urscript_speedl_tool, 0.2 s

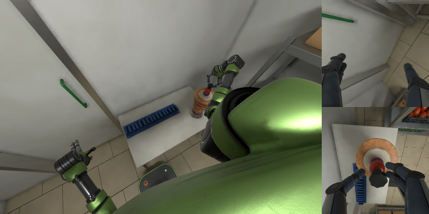R 421 623 658, 0 100 -1, 61 0 -79, 45, tips 0 -32 146, 12 31 146, -12 31 146. L -509 738 158, -55 63 55, 44 77 -45, 126, tips 0 75 145, 12 -74 147, -12 -74 147. Base. Head -29 56. Camera 1071, 0 83 56, 100 0 0

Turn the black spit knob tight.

speedl(in_tool([-0.119, -0.011, -0.002, 0.01, 0.01, -0.07]), a=5) # right
rq_move(163) # right
set_thumb([0.000, 0.000, 0.000]) # right
set_index([0.000, 0.000, 0.000]) # right
set_middle([0.000, 0.000, 0.000]) # right
speedl(in_tool([-0.002, 0.000, 0.001, 0.00, 0.00, 0.00]), a=5) # left
rq_move(0) # left
set_thumb([0.000, 0.000, 0.000]) # left
set_index([0.000, 0.000, 0.000]) # left
set_middle([0.000, 0.000, 0.000]) # left
set_base([-0.001, -0.002, -0.01])
set_head([0.00, 0.00])
